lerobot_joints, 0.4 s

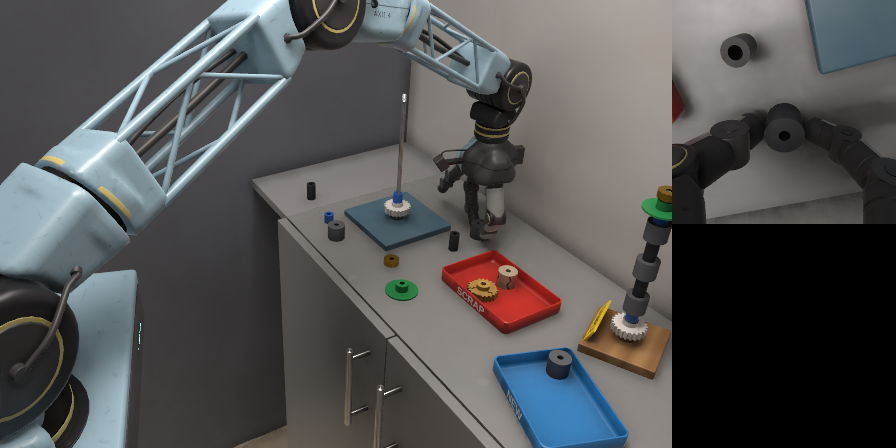R joints -44 63 -15 59 16 59 -61, 760 532 830, 1 0 -100, -1 100 0, 29, tips 0 -27 176, 30 124 157, 0 26 178, -30 124 157. Torso joints 480. Camera 276 -498 1514, 17 83 -53, 98 -20 1
{"j1.pos": -44.4, "j2.pos": 63.3, "j3.pos": -15.3, "j4.pos": 59.3, "j5.pos": 15.9, "j6.pos": 58.9, "j7.pos": -61.3, "grip.pos": 19, "thumb_x.pos": 0.0, "thumb_y.pos": -26.8, "thumb_z.pos": 175.8, "index_x.pos": 30.3, "index_y.pos": 124.3, "index_z.pos": 157.0, "middle_x.pos": 0.0, "middle_y.pos": 25.7, "middle_z.pos": 178.0, "ring_x.pos": -30.3, "ring_y.pos": 124.5, "ring_z.pos": 156.7, "t1.pos": 479.6}

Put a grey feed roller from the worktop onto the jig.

{"j1.pos": -44.4, "j2.pos": 63.2, "j3.pos": -15.3, "j4.pos": 59.3, "j5.pos": 16.0, "j6.pos": 58.9, "j7.pos": -61.3, "grip.pos": 7, "thumb_x.pos": 0.0, "thumb_y.pos": -19.1, "thumb_z.pos": 174.3, "index_x.pos": 30.3, "index_y.pos": 117.3, "index_z.pos": 163.0, "middle_x.pos": 0.0, "middle_y.pos": 13.8, "middle_z.pos": 174.6, "ring_x.pos": -30.3, "ring_y.pos": 118.5, "ring_z.pos": 161.7, "t1.pos": 479.6}
